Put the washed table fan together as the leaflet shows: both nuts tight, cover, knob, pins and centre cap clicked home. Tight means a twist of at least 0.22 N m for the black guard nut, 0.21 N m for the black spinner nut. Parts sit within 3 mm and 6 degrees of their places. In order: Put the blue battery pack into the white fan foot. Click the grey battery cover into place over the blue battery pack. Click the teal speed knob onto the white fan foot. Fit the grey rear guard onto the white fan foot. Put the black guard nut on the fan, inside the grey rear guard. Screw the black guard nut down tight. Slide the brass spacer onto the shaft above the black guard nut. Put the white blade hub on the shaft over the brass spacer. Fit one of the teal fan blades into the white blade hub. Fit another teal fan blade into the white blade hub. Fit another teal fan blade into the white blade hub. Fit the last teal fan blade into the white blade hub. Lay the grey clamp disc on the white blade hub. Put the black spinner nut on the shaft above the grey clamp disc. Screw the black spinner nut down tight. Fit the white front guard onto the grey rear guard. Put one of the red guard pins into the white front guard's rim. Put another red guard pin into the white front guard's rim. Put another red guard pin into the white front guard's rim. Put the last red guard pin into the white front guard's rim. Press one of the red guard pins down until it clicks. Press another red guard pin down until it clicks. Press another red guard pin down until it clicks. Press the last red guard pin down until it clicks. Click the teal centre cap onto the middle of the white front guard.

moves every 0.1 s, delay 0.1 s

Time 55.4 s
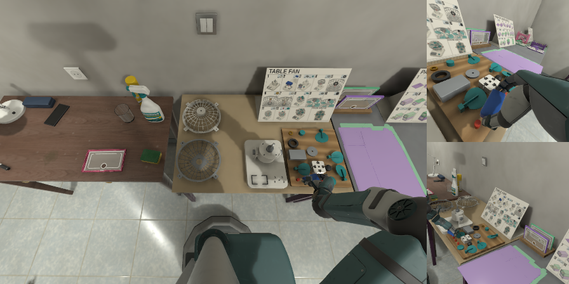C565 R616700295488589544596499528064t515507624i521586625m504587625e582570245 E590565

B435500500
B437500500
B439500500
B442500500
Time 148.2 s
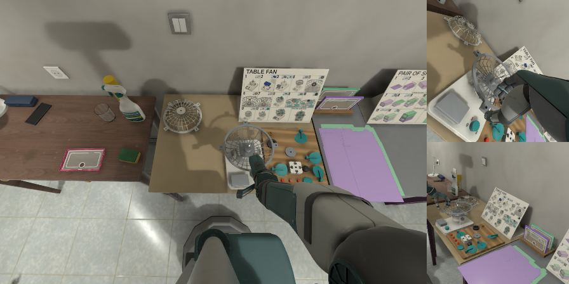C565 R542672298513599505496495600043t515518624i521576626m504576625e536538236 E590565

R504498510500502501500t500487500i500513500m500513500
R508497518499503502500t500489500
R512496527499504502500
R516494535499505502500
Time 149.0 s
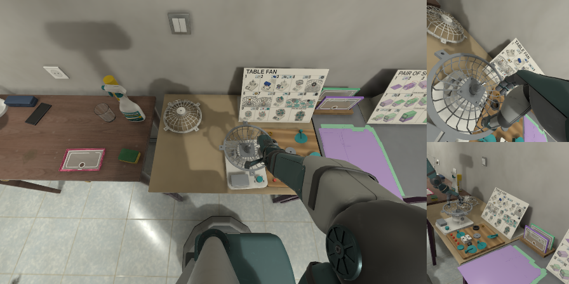C565 R551669319509600502507498600068t515506624i521588626m504588625e540542241 E590565

R508498512500502501500
R504499505
hold
hold
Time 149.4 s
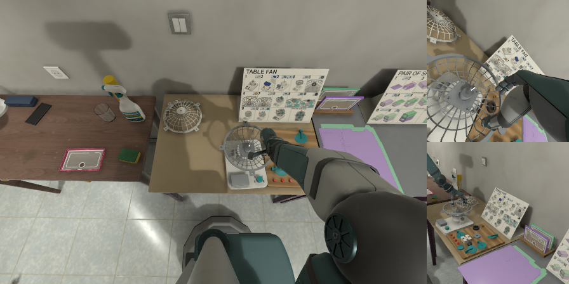C565 R554668324508600501510498599068t515506624i521588626m504588625e541544244 E590565

hold
B504500500
B512500500
B521500500
R502500500 B529500500
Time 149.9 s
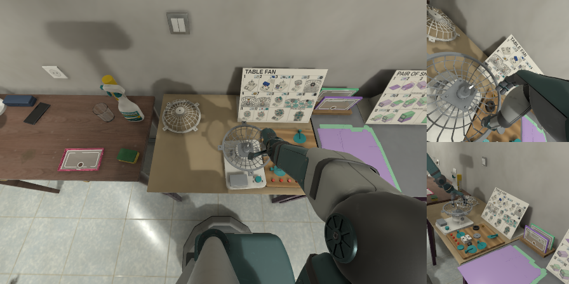C565 R555668324508600502510498599068t515506624i521588626m504588625e541544243 E590565

B536500499
B544500499
B551500499
B557500500
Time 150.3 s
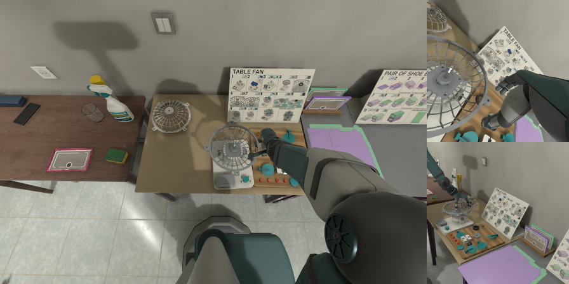C565 R555668324508600502510498599068t515506624i521588626m504588625e542544243 E590565

B561500500
B565500500
B569500499
B572500499
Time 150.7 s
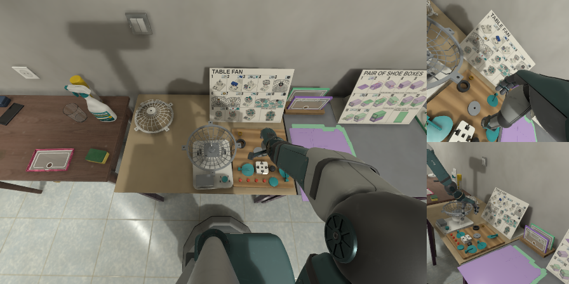C565 R554668324508600502510498599068t515506624i521588626m504588625e538544243 E590565

B573500499
B572500499
B571500500
B569500500
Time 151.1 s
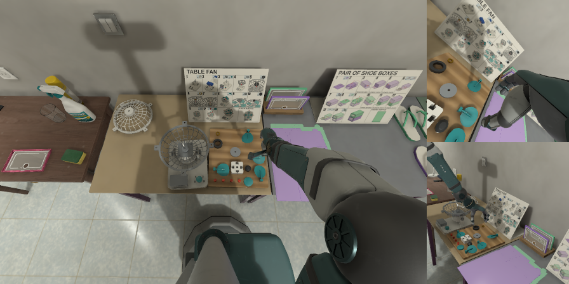C565 R554668324508600502510498599068t515506624i521588626m504588625e537544244 E590565

B566500500
B561500499
B557500499
B551500499
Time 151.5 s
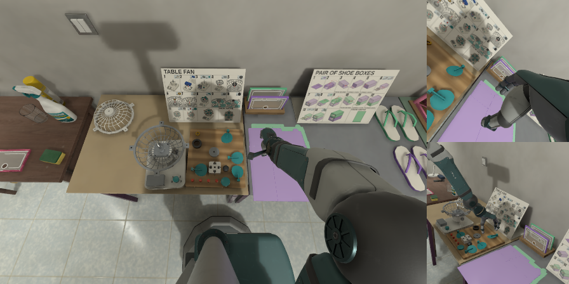C565 R554668324508600502510498599068t515506624i521588626m504588625e538544244 E590565

B545500500
B537500500
B529500500
B521500500
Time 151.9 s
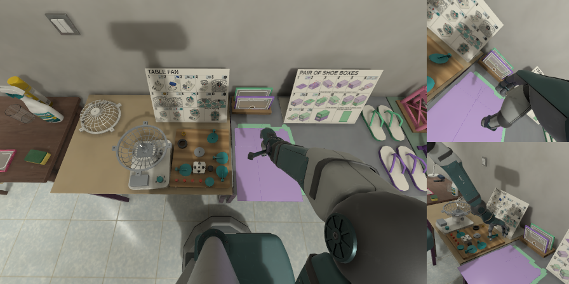C565 R554668324508600502510498599068t515506624i521588626m504588625e539544244 E590565

B512500500
B504500501
B500500508
B500500520
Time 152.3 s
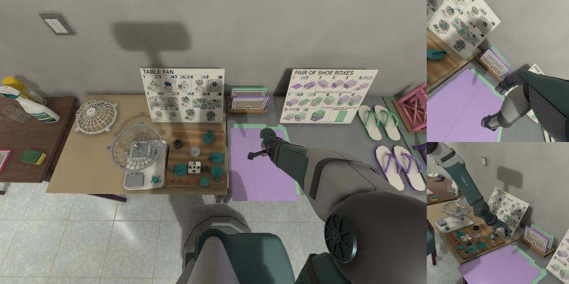C565 R554668324508600502510498599068t515506624i521588626m504588625e541544243 E590565

B500500534
R500500500 B500500546
B500500556
B500500564
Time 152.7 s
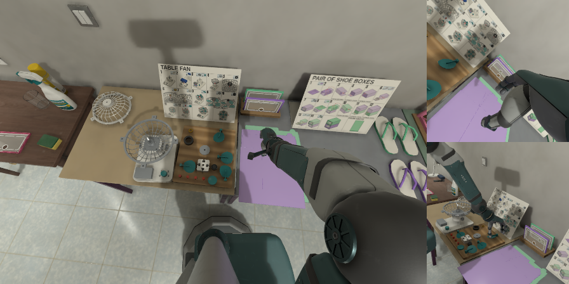C565 R554668324508600502510498599068t515506624i521588626m504588625e542544243 E590565

R500500500 B500500571
B500500576
B500500578
B500500578
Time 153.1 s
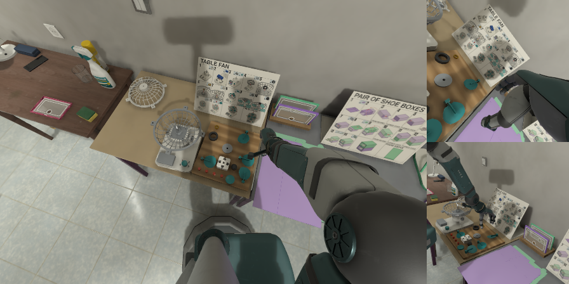C565 R554668324508600502510498599068t515506624i521588626m504588625e543544243 E590565

B500500575
B500500572
B500500565
B500500557
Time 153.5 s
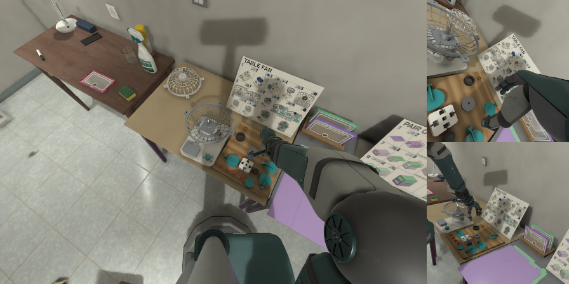C565 R554668324508600502510498599068t515506624i521588626m504588625e542544243 E590565

B500500546
B500500535
B500500523
R501499499 B500500511
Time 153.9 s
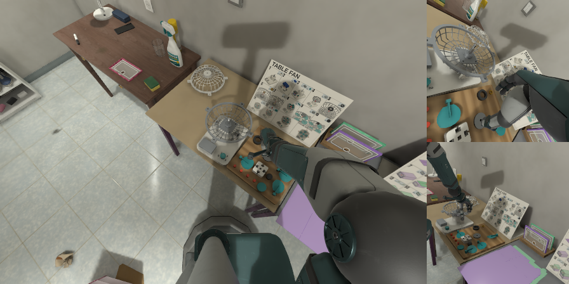C565 R554668324508600502510498599068t515506624i521588626m504588625e542544243 E590565

hold
hold
R500500500
hold
hold
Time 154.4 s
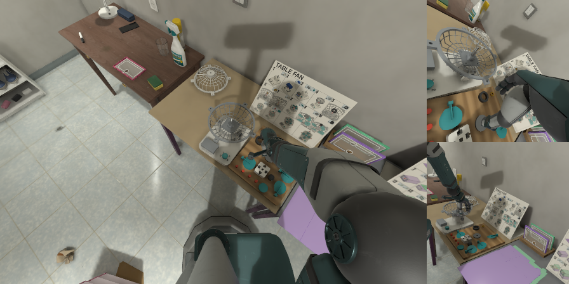C565 R554668324508600502510498599068t515506624i521588626m504588625e541544243 E590565

R502504503
R504510507500501500500
R507519513500502501500
R511526519500503502500
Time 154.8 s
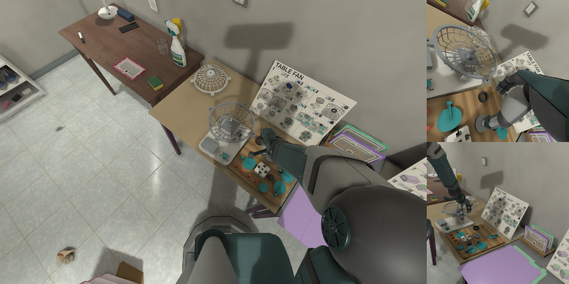C565 R555671326507600501511498599068t515506624i521588626m504588625e542546245 E590565

R515535526500504502500
R518541530500505502500
R519544531500505502500
R519543530500505502500
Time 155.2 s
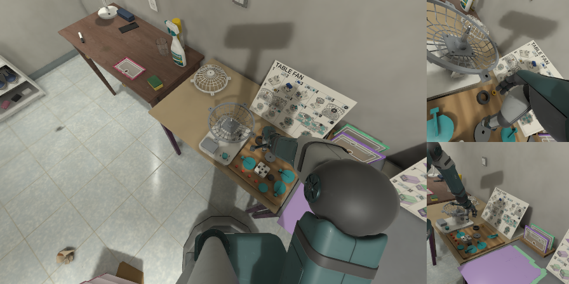C565 R562686337504600500517500599068t515506624i521588626m504588625e546559257 E590565

R518538527500504502500
R516532522501504501500
R511522515501503501500
R506513509
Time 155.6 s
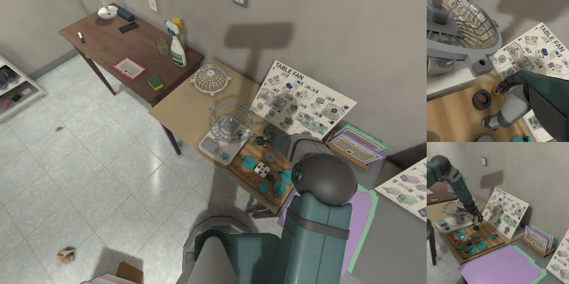C565 R568702348502600499523501597068t515506624i521588626m504588625e550577266 E590565

R503505504
hold
hold
hold
hold
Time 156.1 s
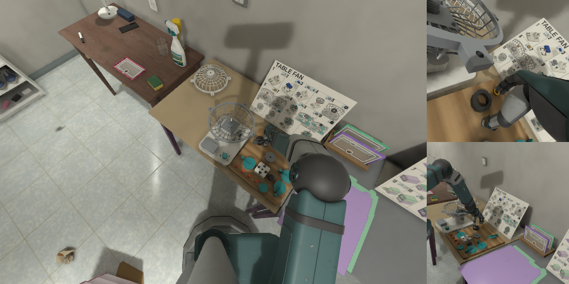C565 R570704349502600499524500597068t515506624i521588626m504588625e551582268 E590565

hold
hold
R500499501
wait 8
R495502501500499500500
R490505502
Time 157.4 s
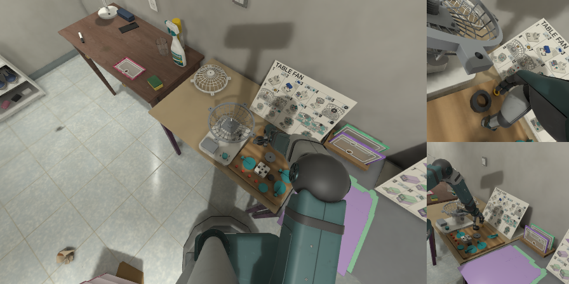C565 R569704350502600499524500597068t515506624i521588626m504588625e551582268 E590565

R489510503500498500500
R490514503
R493515502501499500500
R497512500
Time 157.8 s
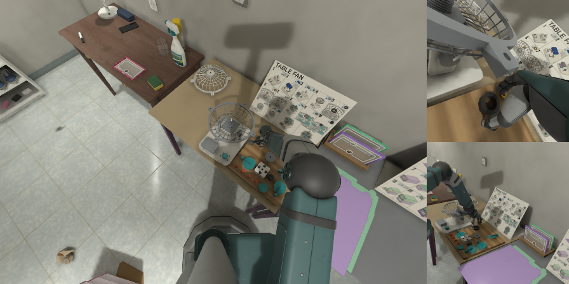C565 R565709351501600499521500598068t515506624i521588626m504588625e550585270 E590565

R499507499500500500500
hold
hold
Rt500506500i500496500m500495500
hold
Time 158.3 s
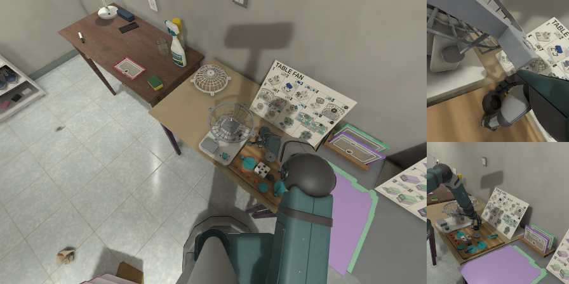C565 R565711351501600500521500598068t515506624i521588626m504588625e549588271 E590565

Rt500506500i500496500m500495500
Rt500505500i500496500m500495500
Rt500504500i500496500m500495500
Rt500504500i500495500m500495500
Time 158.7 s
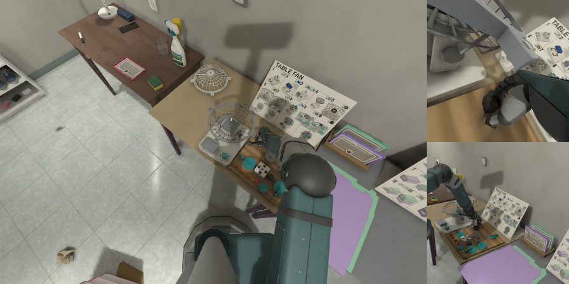C565 R565711351501600500521500598058t515511624i521584626m504583625e549588271 E590565

Rt500504500i500495500m500495500
Rt500504500i500495500m500495500
Rt500499500i500495500m500495500
Rt500504500i500498500m500499500
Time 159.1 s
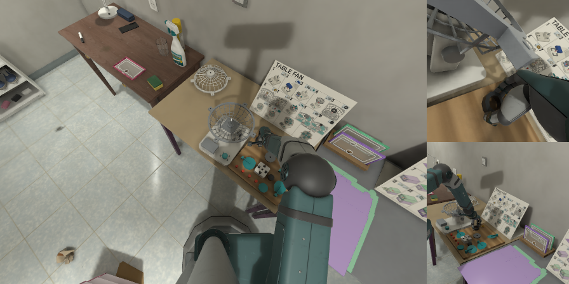C565 R565711351501600500521500598047t515515625i521578626m504577625e549588271 E590565

Rt500513498i500494499m500498499
Rt501521496i500490498m500497498
Rt501520496i500489498m500495498
R500499500t502520496i500486497m500492498
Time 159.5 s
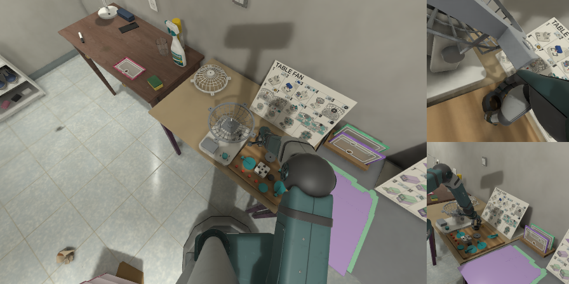C565 R565711351501600500521500598045t515517624i521578625m504577625e549588271 E590565

R500498500
R500496500
R500494500
R500490500
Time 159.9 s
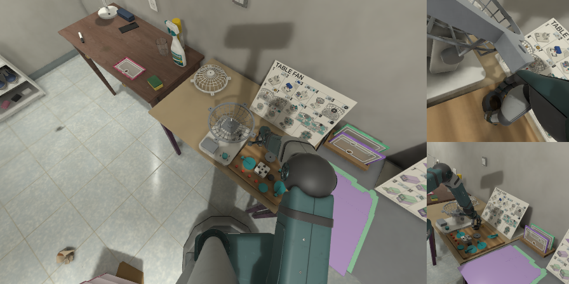C565 R565710351501600500521500598044t515517624i521577625m504576625e549587270 E590565

R500485499
R500474499
R500461500
R500450500
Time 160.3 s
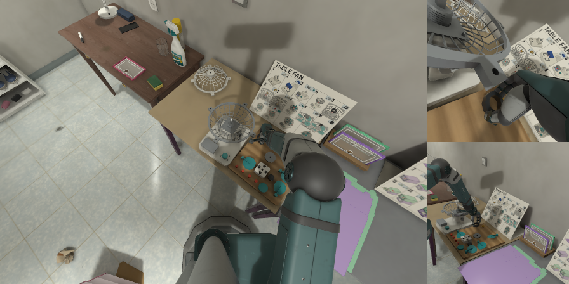C565 R565701351501600500521500598044t515517624i521577625m504576625e549582269 E590565

R499443500
R496440501500499500500
R489442504499498500500
R473452509499495500500
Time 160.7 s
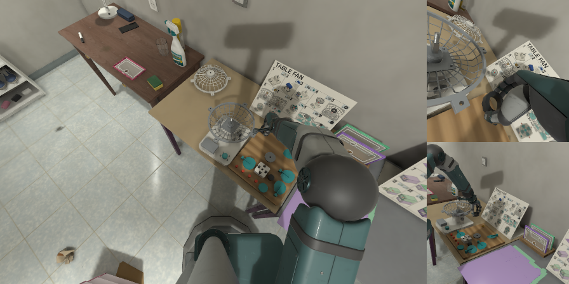C565 R564677351502600500520499598044t515517624i521577625m504576625e547565261 E590565

R458464514500492500500
R448477516500491500500
R444487515500491500500
R445493513500491500500
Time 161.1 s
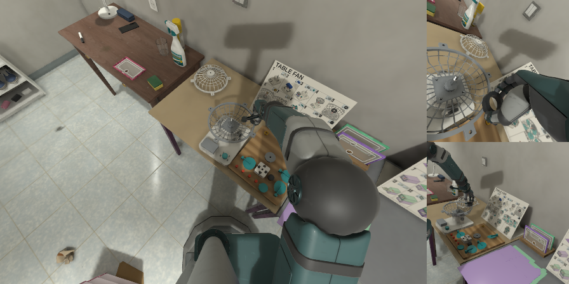C565 R546663357502600500509500600044t515517624i522577625m504576625e539558257 E590565

R448496510500491500500
R455501507500493500500
R465508504500495500500
R479513502500497500500
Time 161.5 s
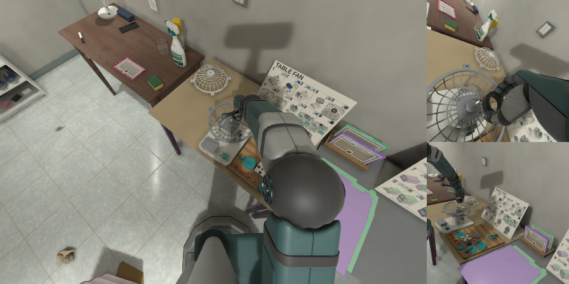C565 R526663361502600500497500600044t515517624i522577625m504576625e531560259 E590565

R491513501
R497508500
hold
R499500499500500500500
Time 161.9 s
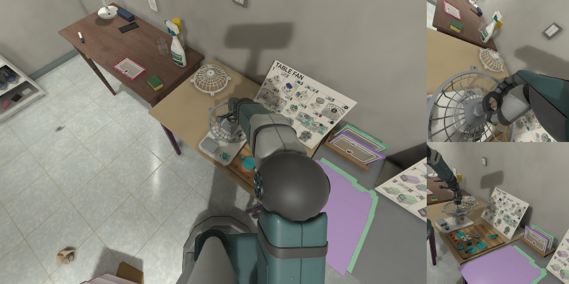C565 R522667361501600500495500600044t515517624i522577625m504576625e529563261 E590565

R500499500
hold
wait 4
R500504499t503520496i499487498
R499510499
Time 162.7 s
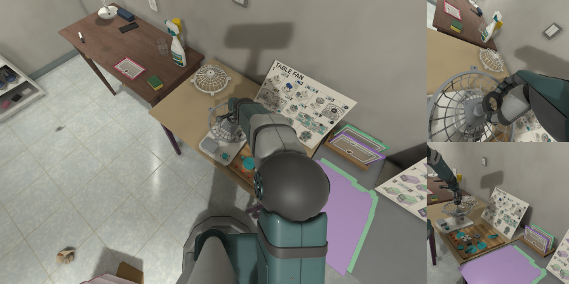C565 R522667361501600500495500600044t515517624i522577625m504576625e529563261 E590565

R499517500500501501500
R500523500
R500526500501500500500
R500525500
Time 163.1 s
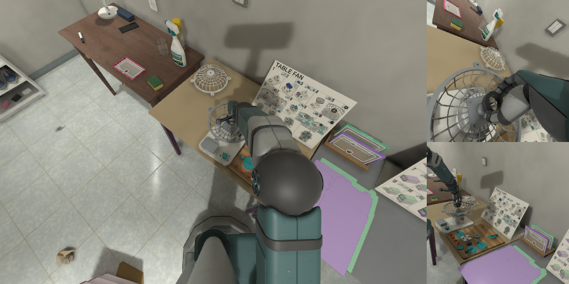C565 R522674361501600500496500600044t516517624i521577625m504576625e528566264 E590565

R500520500
R500513499
R500506499
hold
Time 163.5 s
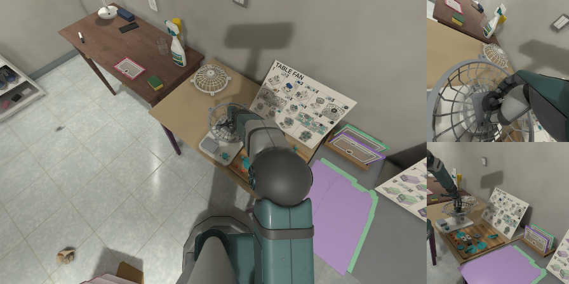C565 R522683361501600501496499600044t516517624i521577625m504576625e528572266 E590565

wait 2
Rt501515498i500490499m501494499
Rt500505500i500496500m500498500
Rt500499500i500501500m500501500
Rt500497500i500503500m500503500
Rt500495500i500505500m500505500
Rt500494500i500506500m500506500
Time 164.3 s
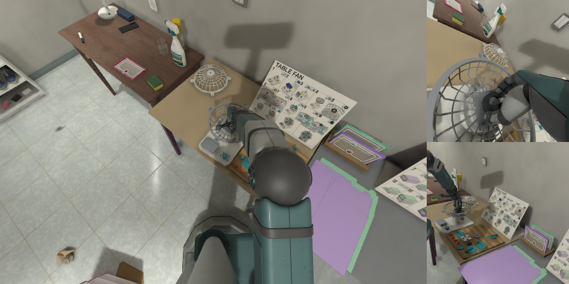C565 R522683361501600501496499600048t516515624i521579626m504578625e528572267 E590565

Rt500496500i500503500m500504500
hold
Ri500499500
hold
Rt499500500
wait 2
R507500504503502500500
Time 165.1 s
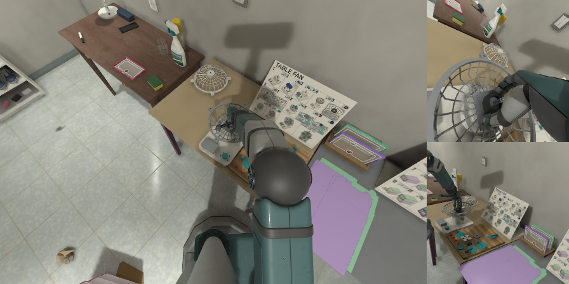C565 R522683361501600501496499600058t515510624i521583626m504583625e528572267 E590565

R513501508507503501500
R516501510509503501500
R514501509509503501500
R503501502506501500500t500505500
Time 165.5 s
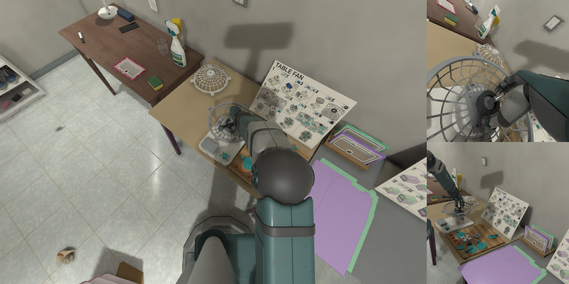C565 R526683364500600509499491600062t515506624i521583626m504583625e530573267 E590565

R490501493503498500500
R481500492501497500500t502504500
R477499497500496500500t503504500
R477499504500496500500t504504500
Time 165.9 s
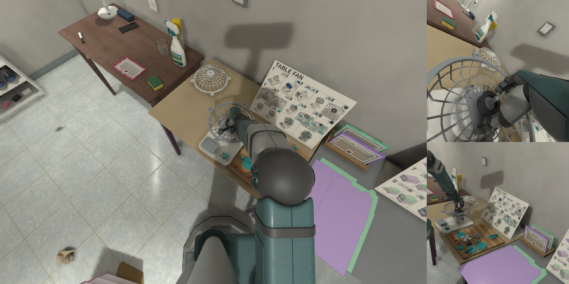C565 R524684364500599514498486599060t512508624i521583626m504583625e529572267 E590565

R479500508499497500500t504505500
R485500499492498500500t503506500
R490499488485498499500
R495499481482499499500t500501500
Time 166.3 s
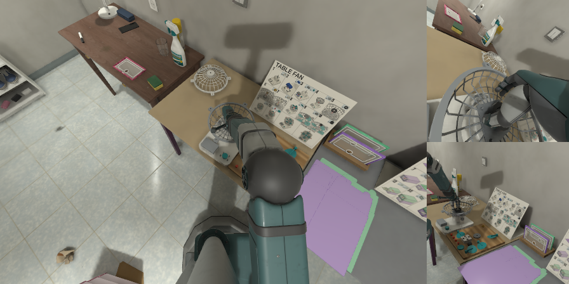C565 R516684364500600510493490599057t516511624i521583626m504583625e526573267 E590565

R499499482482500499500t499498500
R506499495489501499500t498497500
R514499506496502500500
R519500507499503500500
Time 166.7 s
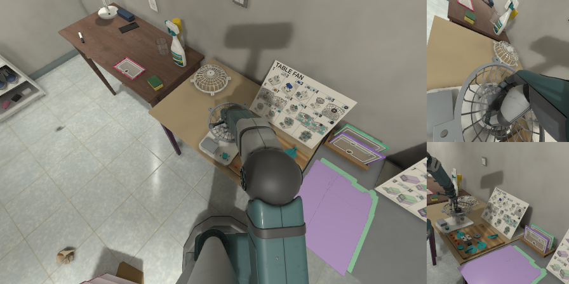C565 R515683357501599488493512599057t516512624i521583626m504584625e525573267 E590565

R520500503500504500500
R520500501500504500500m499497500
R521500499500503500500
R521501494500503500500m500497500
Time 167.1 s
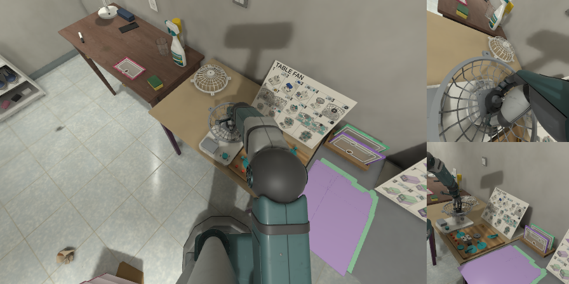C565 R522683360500599486498514599060t515510624i521586626m504585625e529574268 E590565

R520501491501503500500i500496500m500499500
R513501500508502500500i500495500m500501500
R506500511515501500500i500494500m500501500
R500500518518500500500i500498500
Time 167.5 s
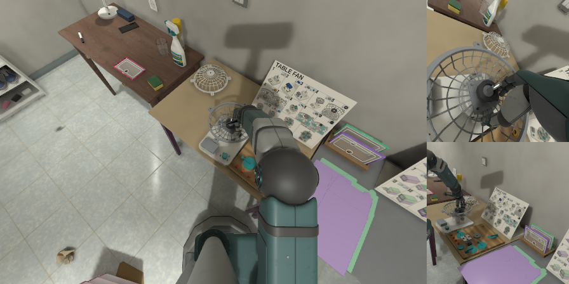C565 R529684359500600491501509600058t515510624i521584625m504583625e532572267 E590565

R495500516518499500500i500501500
R489500505512498500500
R484500493504497500500
R479500492501497500500t503501501
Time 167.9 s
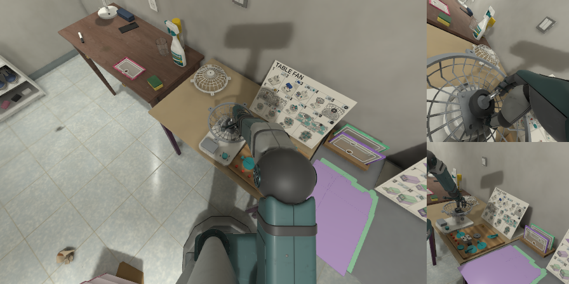C565 R527683365500599514500486599059t512509624i521583625m504583625e531573267 E590565

R477500497500496500500t504502501
R478501504500497500500t505503501
R480500508499497500500t504505500
R485500499492498500500t503505500
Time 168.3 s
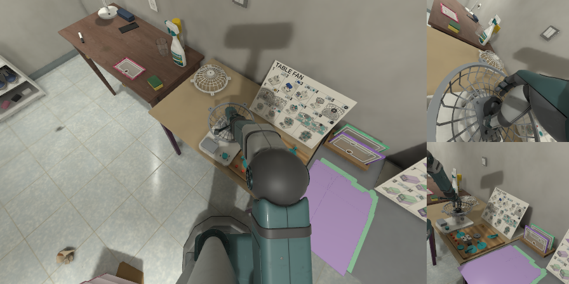C565 R519684364500599514495486599061t514507625i521583625m504583625e527572267 E590565

R490499488485498499500t502505500
R495499481482499499500t500501500
R499499482482500499500t498499500
R507499494489501499500
